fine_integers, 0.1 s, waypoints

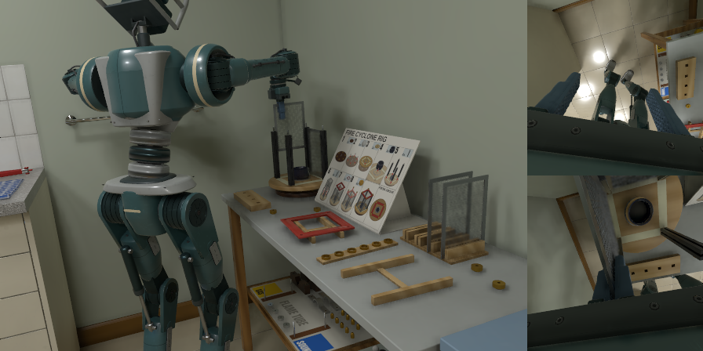R 609 -186 1062, 3 -3 -100, -70 -72 0, 3. L 359 266 1166, 0 0 -100, 30 -95 0, 91. Base. Camera -1091 -924 1251, 87 43 -23, 43 -90 -8
60897,-18647,106172,28951,-11752,638,273,35892,26564,116552,-31018,-4795,-44,9065,0,0,0

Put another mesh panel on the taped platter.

60925,-18658,101059,28958,-11788,551,0,35888,26572,116550,-31058,-4790,-25,9065,3,11,2
